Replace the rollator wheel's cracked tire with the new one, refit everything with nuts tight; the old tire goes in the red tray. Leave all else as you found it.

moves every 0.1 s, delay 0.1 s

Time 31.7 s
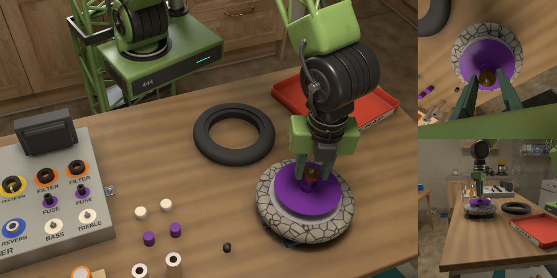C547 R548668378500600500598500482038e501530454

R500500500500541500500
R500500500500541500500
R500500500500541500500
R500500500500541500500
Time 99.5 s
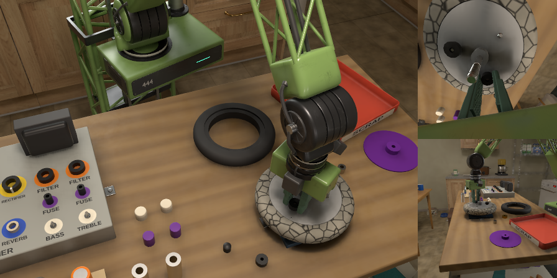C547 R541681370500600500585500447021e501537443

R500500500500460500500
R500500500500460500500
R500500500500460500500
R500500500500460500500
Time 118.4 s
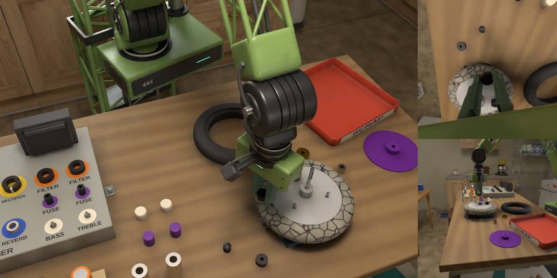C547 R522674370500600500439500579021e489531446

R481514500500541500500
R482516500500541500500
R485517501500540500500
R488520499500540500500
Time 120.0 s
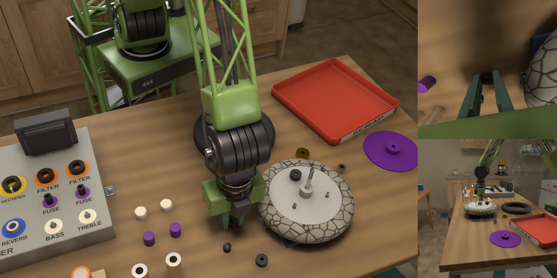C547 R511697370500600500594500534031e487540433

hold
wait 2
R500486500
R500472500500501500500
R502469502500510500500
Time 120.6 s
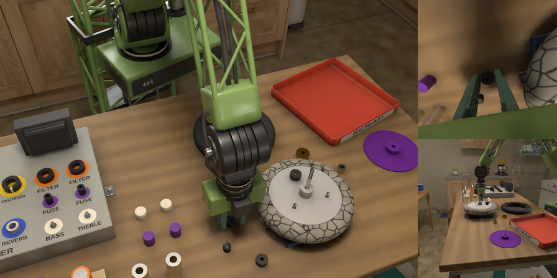C547 R511693370500600500594500534031e486537437

R504477502500520500500
R507480504500529500500
R510481506500535500500
R513483506500537500500
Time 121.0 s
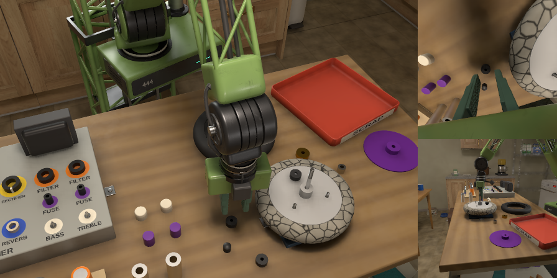C547 R513682371500600500600500501031e486532444

R514485507500538500500
R515487508500538500500
R516489509500538500500
R517490510500538500500
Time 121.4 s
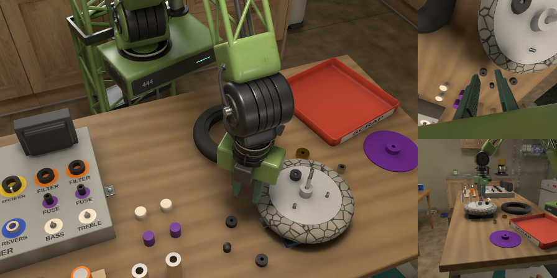C547 R519676375500600500585500447031e488529449

R517491510500538500500
R518492510500538500500
R519493509500538500500
R519494510500538499500
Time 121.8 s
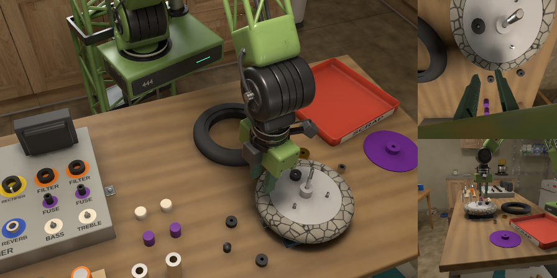C547 R527672379499600500542500409031e491528453

R519495510500537499500
R518496510500537500500
R520498510500538500500
R520500510500538500500
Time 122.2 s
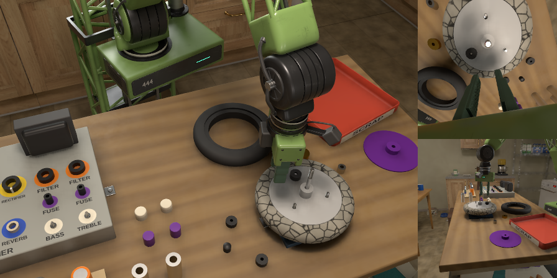C547 R535670383500600500487500401031e495527456

R518503510500538500500
R516506509500535500500
R512510507500527499500
R509514505500518499500
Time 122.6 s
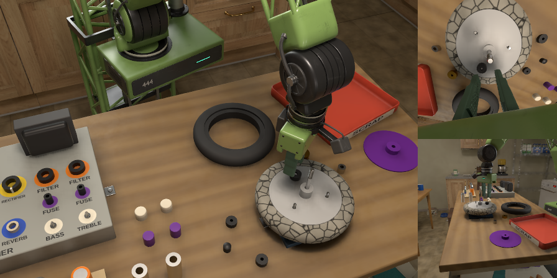C547 R543672388500600500438499421031e499528457

R504518502
R501519500500502500500
R499514500
R500508500
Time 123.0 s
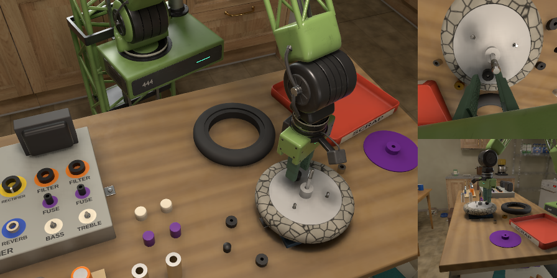C547 R544680388500600500430500429031e502531454

R500504500
R500503500500500500469
hold
R500501500
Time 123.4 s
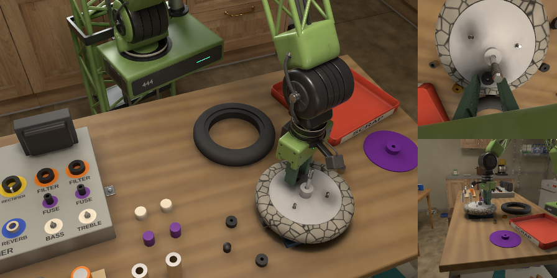C547 R544681388500600500430500429027e503531453

hold
hold
hold
hold
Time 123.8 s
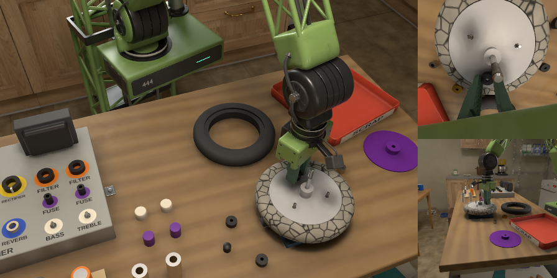C547 R544681388500600500430500429021e503531453

hold
R500500500500482500500
R500500500500465500500
R500500500500459500500
R500500500500458500500
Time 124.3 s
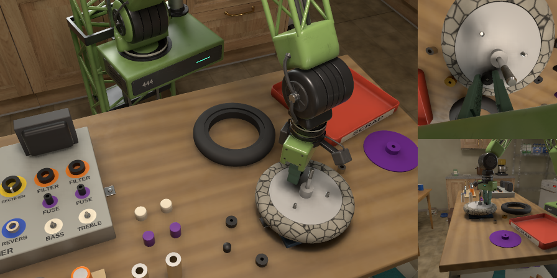C547 R544681388500600500464500407021e503531453

R500500500500458500500
R500500500500459500500
R500500500500460500500
R500500499500460500500
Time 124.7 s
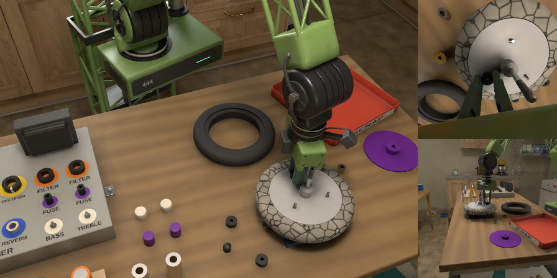C547 R544681389500600500525500403021e503531453

R500500499500460500500
R500500500500460500500
R500500500500460500500
R500500500500460500500
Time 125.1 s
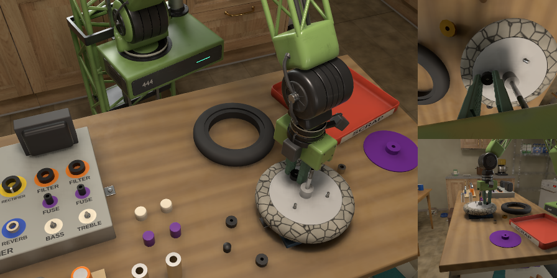C547 R544681388500600500575500434021e503531453

R500500500500460500500
R500500500500460500500
R500500500500460500500
R501500500500460500500
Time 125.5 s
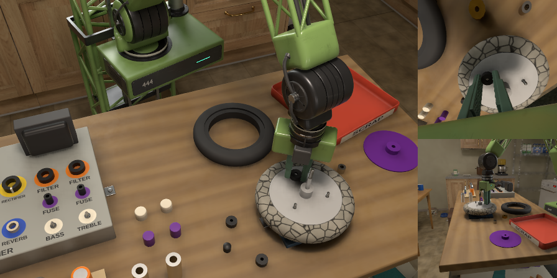C547 R544681388500600500599500489021e503531453

R501500500500460500500
R500500500500460500500
R500500499500460500500
R500500499500460500500
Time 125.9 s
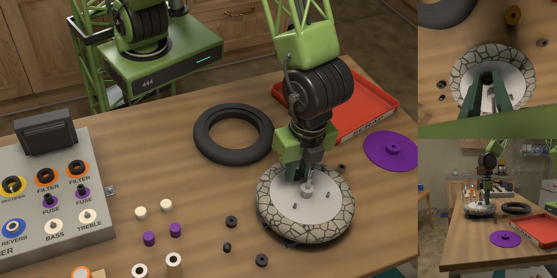C547 R544681388500600500588500547021e503532453

R500500500500460500500
R500500500500460500500
R500500500500460500500
R500500500500460500500
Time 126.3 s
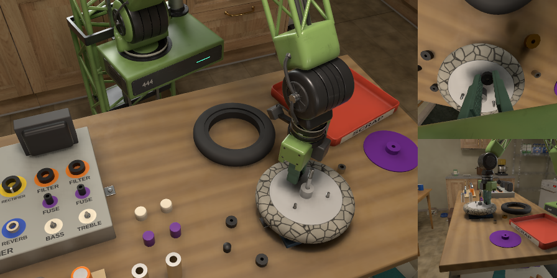C547 R544681388500600500546500589021e503532453

R500500500500460500500
R500500500500460500500
R500500500500460500500
R500500500500460500500
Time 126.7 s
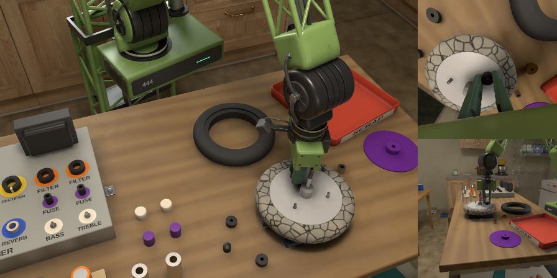C547 R544681388500600500487500599021e503532453

R500500500500460500500
R500500500500460500500
R500500500500460500500
R500500500500466500510
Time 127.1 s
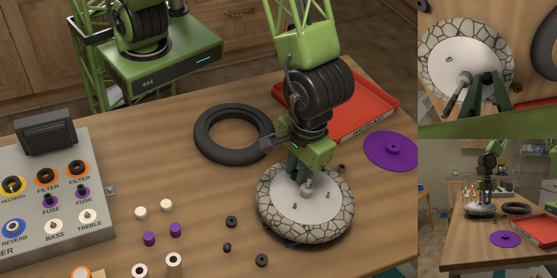C547 R544681388500600500433500574021e503532453

R500500500500482500509
R500500500500495500500
hold
R500500500500506500500
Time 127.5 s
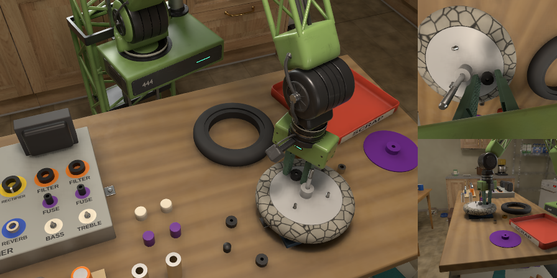C547 R544681388500600500422500562030e503532453

R500500500500522500500
R500500500500535500500
R500500500500539500500
R500500500500540500500
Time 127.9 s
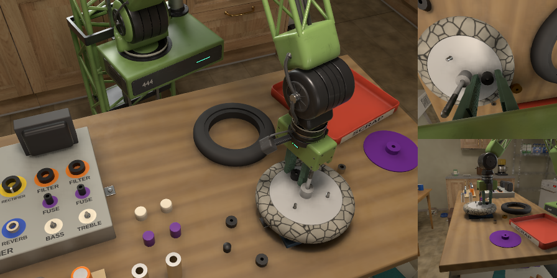C547 R544681388500600500456500590030e503532453

R500500500500540500500
R500500500500540500500
R500500500500540500500
R500500500500540500500
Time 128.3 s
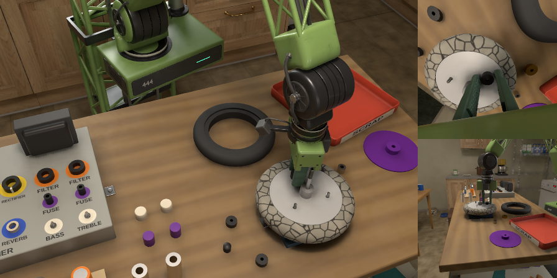C547 R544681388500600500515500599030e503532453

R500500500500540500500
R500500500500540500500
R500500500500540500500
R500500500500540500500
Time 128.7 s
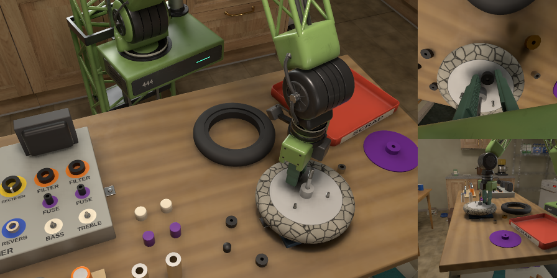C547 R544681388500600500568500573030e503532453

R500500500500540500500
R500500500500540500500
R500500500500540500500
R500500500500540500500
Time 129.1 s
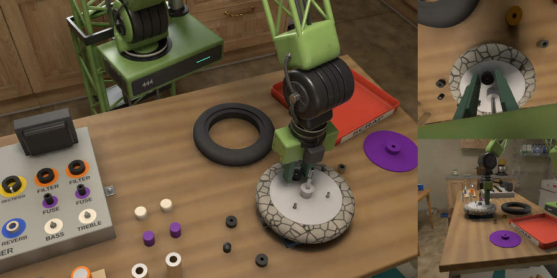C547 R544681388500600500598500521030e503532453

R500500500500540500500
R500500500500540500500
R500500500500540500500
R500500500500540500500
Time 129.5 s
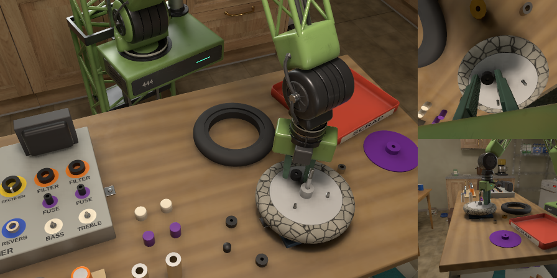C547 R544681388500600500592500462030e503532453

R500500500500540500500
R500500500500539500500
R500500500500539500500
R500500500500540500500
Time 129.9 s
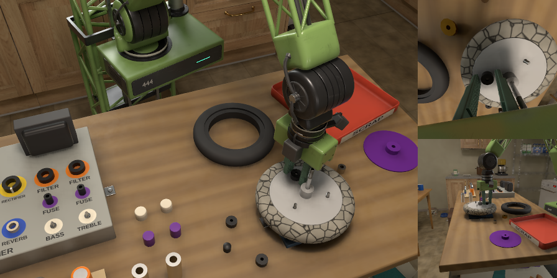C547 R544681388500600500555500416030e503532453

R500500500500540500500
R500500500500540500500
R500500500500541500500
R500500500500541500500
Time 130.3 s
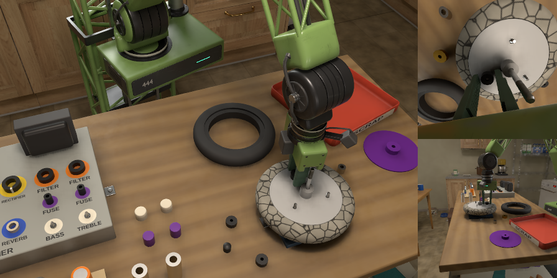C547 R544681388500600500497500400030e503531453

R500500500500541501500
R500500500500542501500
R500501500500542500470
R500500500500530500500
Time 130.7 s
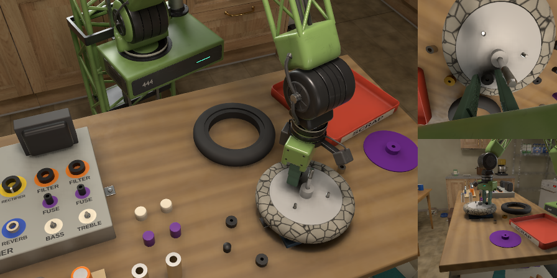C547 R544681388500600500439500421029e503532453

R500500500500513500500
hold
hold
hold
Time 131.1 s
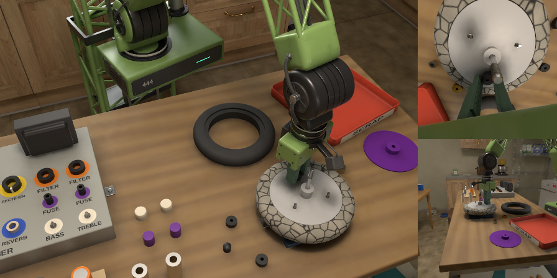C547 R544681388500600500430500429021e503532453

R500500500500483500500
R500500500500466500500
R500499500500459500500
R500500500500458500500
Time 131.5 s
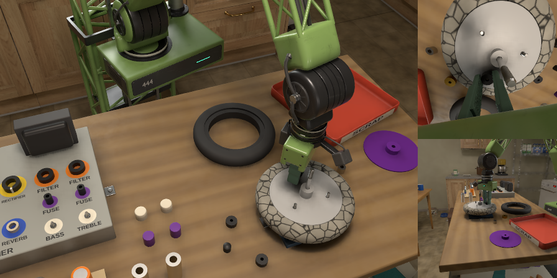C547 R544681388500600500464500407021e503532453

R500500500500458500500
R500500500500459500500
R500500500500460500500
R500500500500460500500
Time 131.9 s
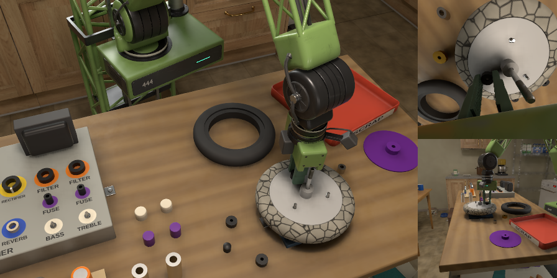C547 R544681388499600500525500403021e503532453

R500500500500460500500
R500500500500460500500
R500500500500460500500
R500500501500460500500
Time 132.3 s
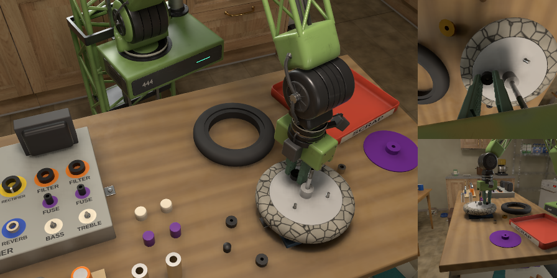C547 R544681388500600500575500434021e503532453

R500500501500460500500
R500500500500460500500
R500500500501460500500
R500500500500460500500
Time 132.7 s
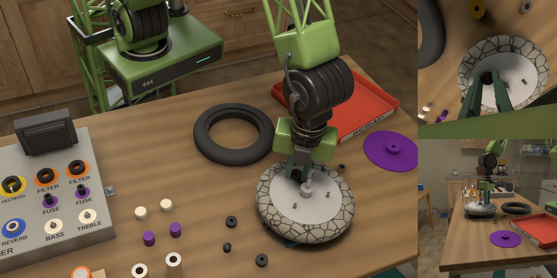C547 R544681388500600500599500489021e503531453

R500500500500460500500
R500500500500460500500
R500500500500460500500
R500500500500460500500
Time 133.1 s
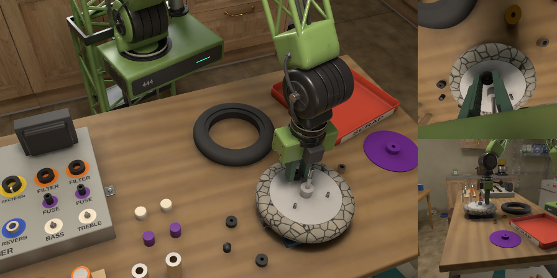C547 R544681388500600500588500547021e503531453

R500499500500460500500
R500499500500460500500
R500499500500460500500
R500500500500460500500
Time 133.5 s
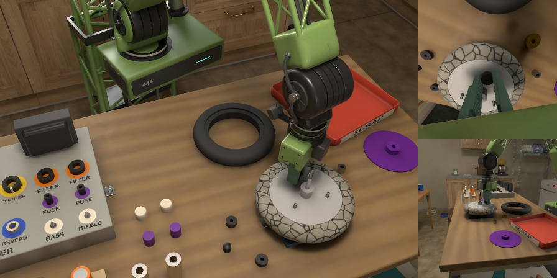C547 R544681388500600500546500589021e503531453

R500500500500460500500
R500500500500460500500
R500500500500460500500
R500500500500460500500
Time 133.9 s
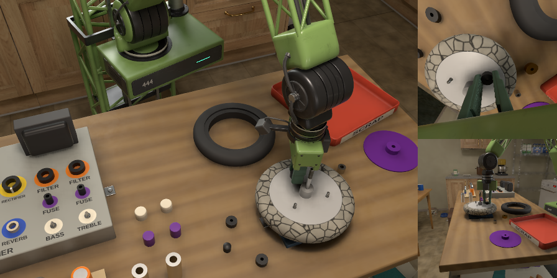C547 R544681388500600500487500599021e503531453

R500500500500460500500
R500500499500460500500
R500499499500460500500
R500499500500466500510
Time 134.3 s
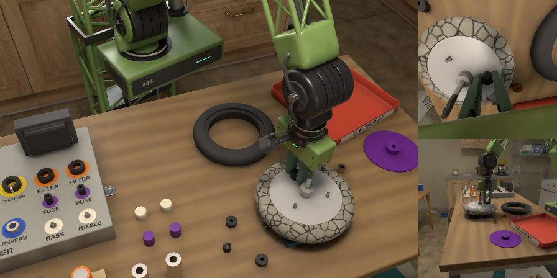C547 R544681388500600500433500574021e503531453

R500500500500482500509
R500500500500495500500
hold
R500500500500506500500
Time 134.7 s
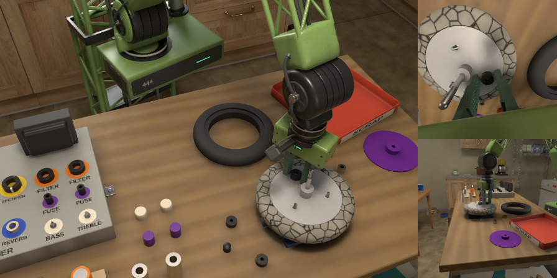C547 R544681388500600500422500562030e503531453

R500500500500522500500
R500500500500535500500
R500500500500539500500
R500500500500540500500
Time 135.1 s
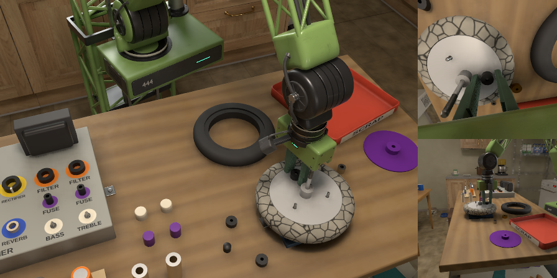C547 R544681388500600500456500590030e503531453

R500500500500540500500
R500500500500540500500
R500500500500540500500
R500500500500540500500
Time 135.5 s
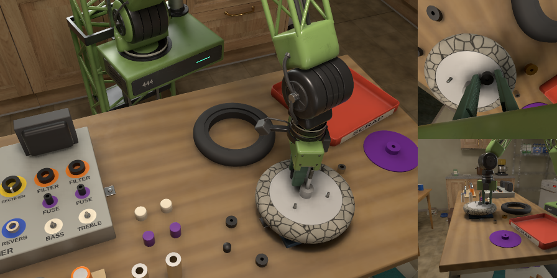C547 R544681388500600500515500599030e503531453

R500500500500540500500
R500500500500540500500
R500500500500540500500
R500500500500540500500
